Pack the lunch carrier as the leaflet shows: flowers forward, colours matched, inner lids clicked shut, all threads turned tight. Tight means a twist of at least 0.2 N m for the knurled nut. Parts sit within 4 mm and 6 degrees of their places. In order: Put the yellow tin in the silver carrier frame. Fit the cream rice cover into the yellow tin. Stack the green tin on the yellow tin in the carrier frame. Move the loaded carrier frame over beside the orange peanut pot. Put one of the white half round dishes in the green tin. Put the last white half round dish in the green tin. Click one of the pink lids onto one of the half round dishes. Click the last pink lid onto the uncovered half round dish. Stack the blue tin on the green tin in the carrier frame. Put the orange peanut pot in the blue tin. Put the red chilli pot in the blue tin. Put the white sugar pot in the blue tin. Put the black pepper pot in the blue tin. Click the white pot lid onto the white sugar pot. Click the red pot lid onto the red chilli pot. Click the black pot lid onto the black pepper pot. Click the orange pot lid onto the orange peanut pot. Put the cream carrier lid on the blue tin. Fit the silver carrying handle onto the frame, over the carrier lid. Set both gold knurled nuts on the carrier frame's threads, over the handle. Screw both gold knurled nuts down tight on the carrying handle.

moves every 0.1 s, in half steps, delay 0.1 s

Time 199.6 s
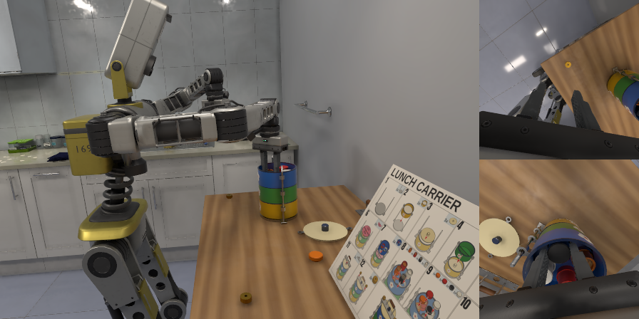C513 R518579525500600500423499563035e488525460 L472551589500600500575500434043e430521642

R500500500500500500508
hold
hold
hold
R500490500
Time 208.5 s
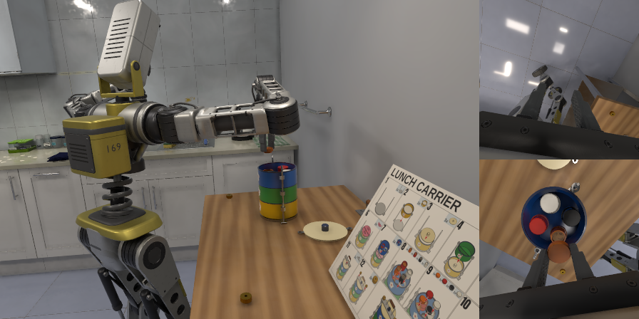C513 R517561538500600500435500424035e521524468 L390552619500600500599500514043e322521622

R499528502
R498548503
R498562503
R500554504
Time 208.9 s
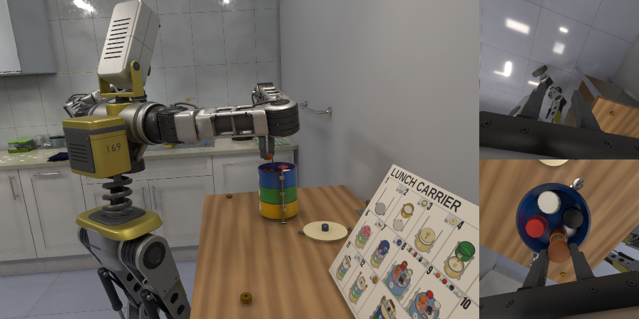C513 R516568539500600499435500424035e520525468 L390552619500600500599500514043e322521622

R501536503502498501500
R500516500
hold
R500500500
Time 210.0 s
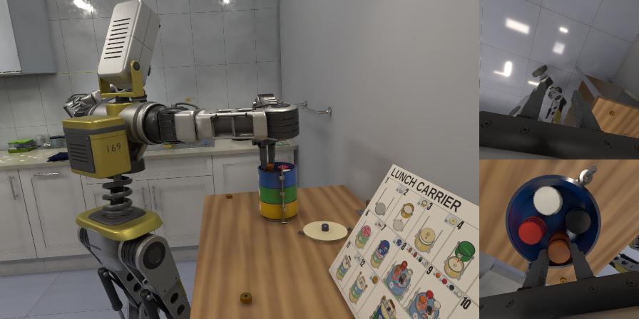C513 R516576539499600500436500424035e520527467 L390551619500600500599500514043e322521622

R500510500
R500512500
R500512500
R500510500
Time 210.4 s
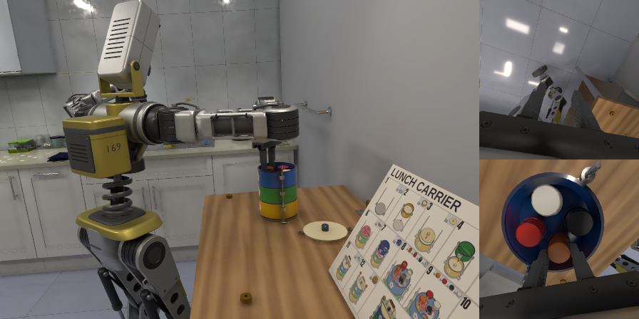C513 R516578539499600500436500424035e520528467 L390551619500600500599500514043e322521622

R500500500
hold
hold
hold
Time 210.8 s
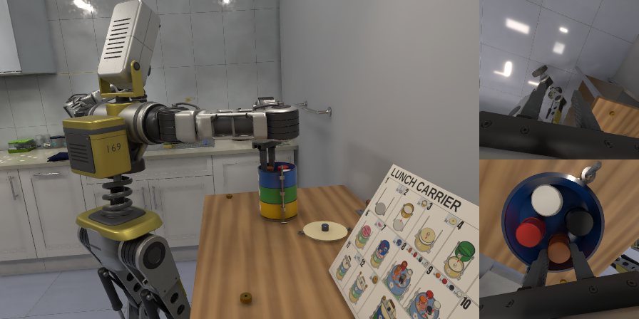C513 R516578539499600500436500424035e520528467 L390552619500600500599500514043e322521622

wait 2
R500510500
R500520500
R500526500
R501530498
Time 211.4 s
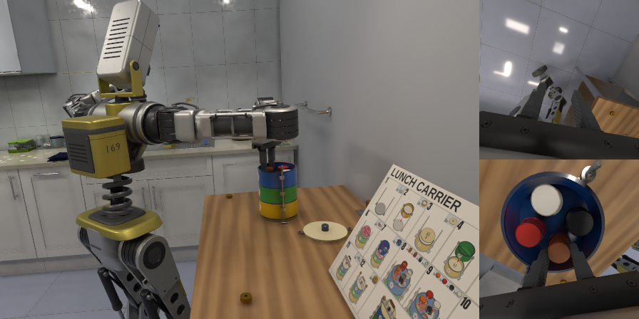C513 R516579539500600501435501424035e520528467 L389551619500600500599500514043e322521622

R501530498
R501528498
R501516498
R501504498
R501502498
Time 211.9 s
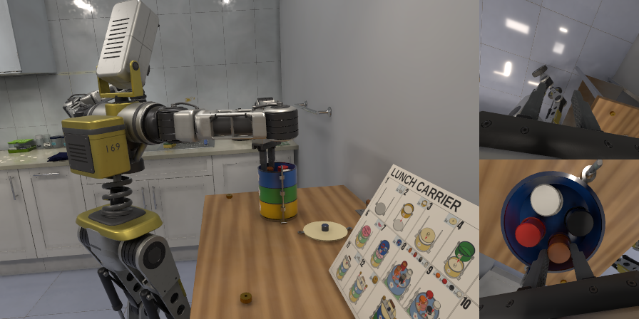C513 R516579539500600501436500424035e520528467 L389552619500600500599500514043e322521621

hold
hold
hold
R500502500500502500510
R500502500500502500508
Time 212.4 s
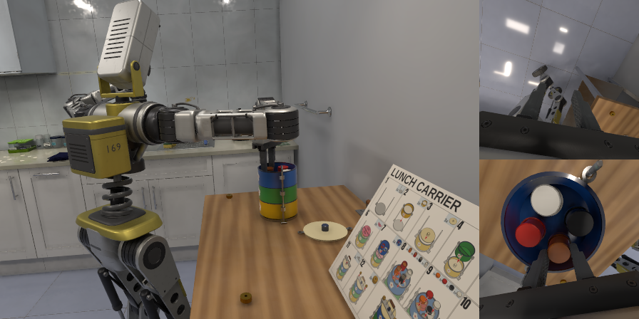C513 R516579539500600501436500424035e520528467 L390551619500600500599500514043e322521622

hold
hold
R500498500
R500486500
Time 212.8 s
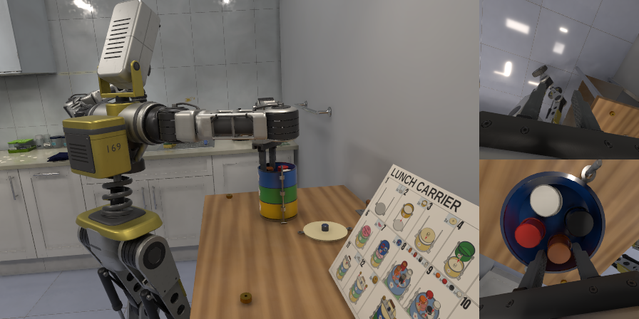C513 R516579539500600501435500424043e520528467 L390551619500600500599500514043e322521622

R500472500
R506454501
R518442501500502500500
R546448501498510499500
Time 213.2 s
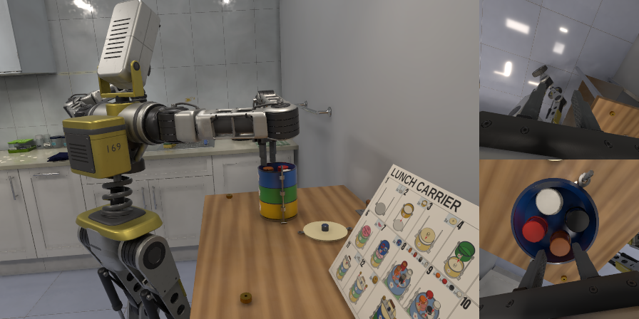C513 R517571539500600501435500424043e520527467 L390551619500600500599500514043e322521622

R578464501498520499500
R605486494500530500500
R619506482500538500500
R615526461500544500500
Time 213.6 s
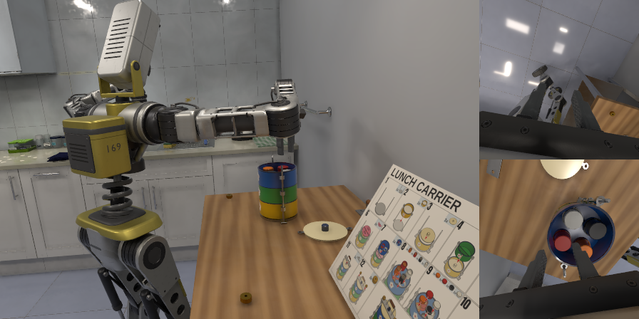C513 R536565538499600500423500437043e521526469 L390552619500600500599500514043e322521622

R601540441498546499500
R580554419499548497500
R554564404499546497500
R527572393499542497500
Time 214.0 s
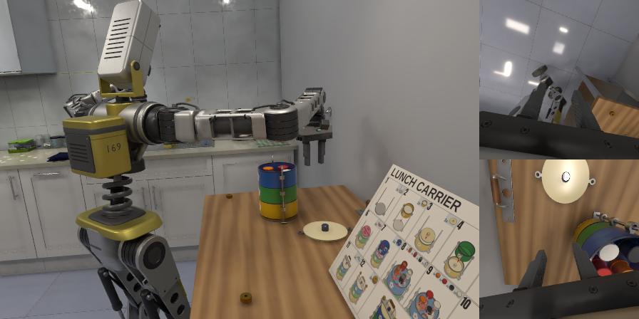C513 R556576521499600500404499471043e518528461 L390551619500600500599500514043e322521622

R509576394500536500500
R494580399500530500500
R486584409500524500500
R484586428500514500500
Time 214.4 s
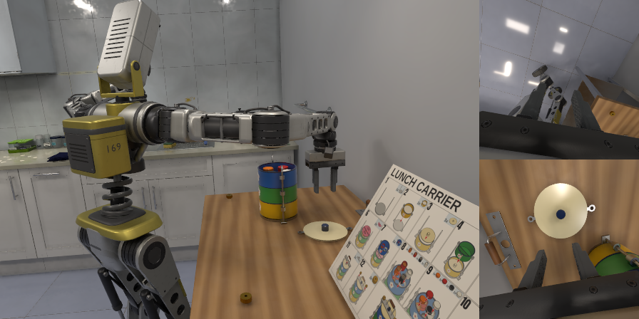C513 R556594499499600500400499494043e509528446 L390551619500600500599500514043e322521622

R487582451
R492562474
R498540492
R500518500
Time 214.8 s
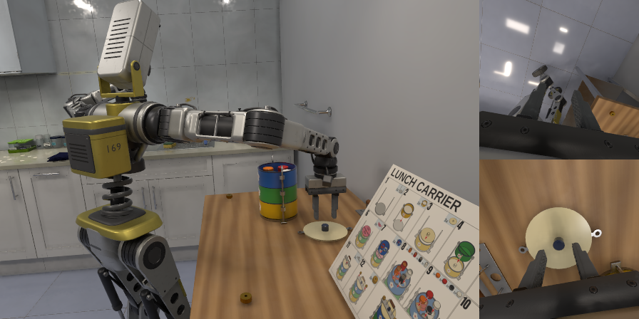C513 R554607493499600500400499496043e507528444 L390551619500600500599500514043e322521622

R500506500
hold
hold
R500504500
R502510501499500497500
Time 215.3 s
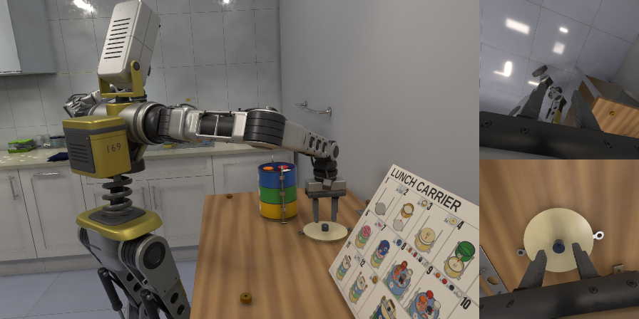C513 R554609493499600500400499496043e508528444 L390551619500600500599500514043e322521622

R502520501
R500526500
R500524500
R500518500500500500490
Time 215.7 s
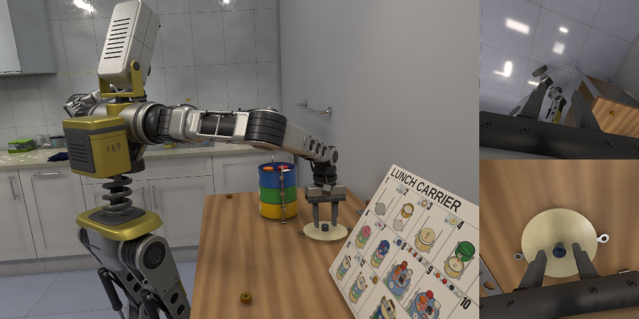C513 R555614493500600499400500496043e509529445 L390551619500600500599500514043e322521622

R500510500
R500504500500500500478
hold
hold
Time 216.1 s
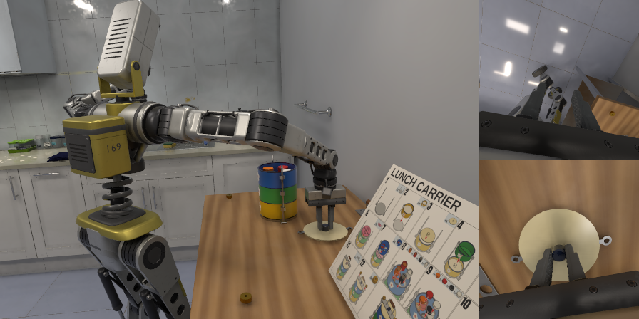C513 R555615493501600499400500496021e509529446 L390551619500600500599500514043e322521622

hold
R500498500
R500486500
R500466500
R500434500
R499404502e481496477 Le499500502
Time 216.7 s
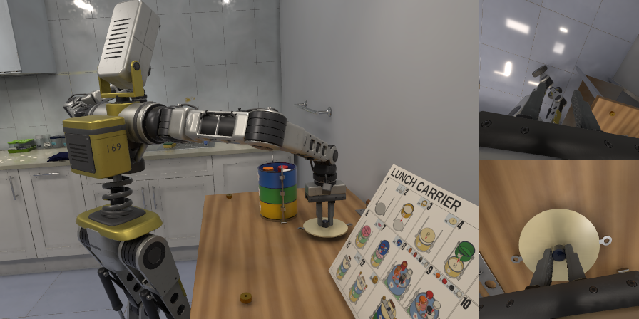C513 R555607493501600499400501496021e507528444 L390551619500600500599500514043e322521622

R501388505e485502482
R507386516500504500500
R515392541499520502500
R525400572500538500500
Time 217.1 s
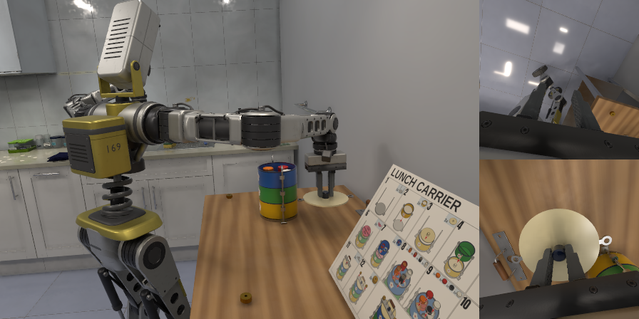C513 R556583497501600500400501503021e507528444 L390551619500600500599500514043e322521622

R525412596500554500500
R516424607500568500500
R497434609500582500500
R474442605500592500500
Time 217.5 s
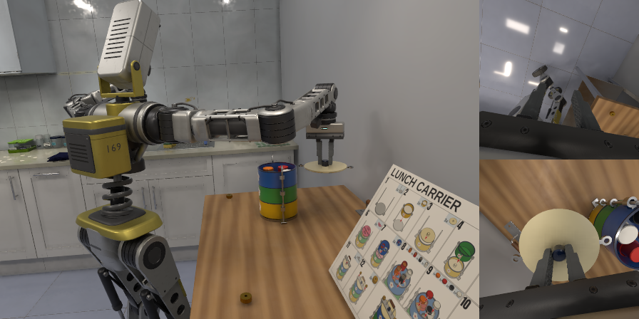C513 R559566519500600499413500550021e518527462 L390551619500600500599500514043e322521622

R443454582500596500500
R416468560502594501500
R394482535502590501500e497492494
R379496517500582500500
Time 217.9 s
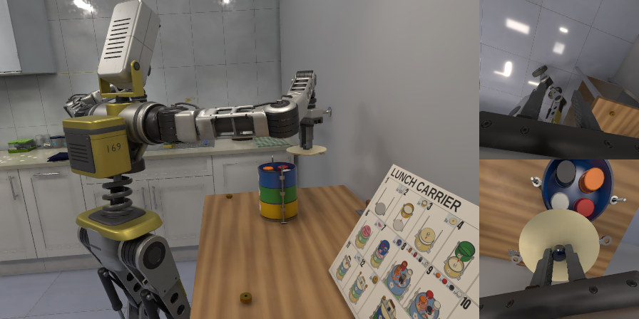C513 R542558533500600500466500594021e520525468 L390551619500600500599500514043e322521622

R391512501500556500500
R418526494501526503500
R453532493
R481532496501502503500
